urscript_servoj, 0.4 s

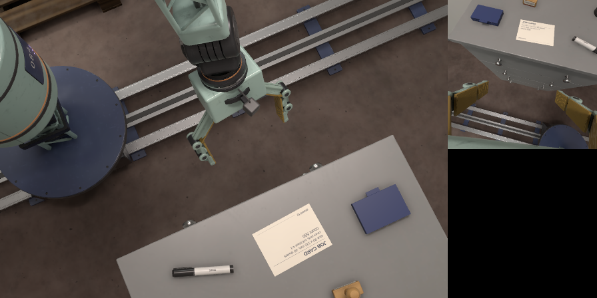R joints 31 38 131 77 -18 154, 534 -425 205, 5 -38 -92, -99 -11 -1, 176. Torso joints 161. Camera 405 -617 1287, 7 17 -98, 91 -41 -1
servoj([0.5470, 0.6703, 2.2871, 1.3359, -0.3113, 2.6890])
rq_move(0)
set_torso([0.161])

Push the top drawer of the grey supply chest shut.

halt
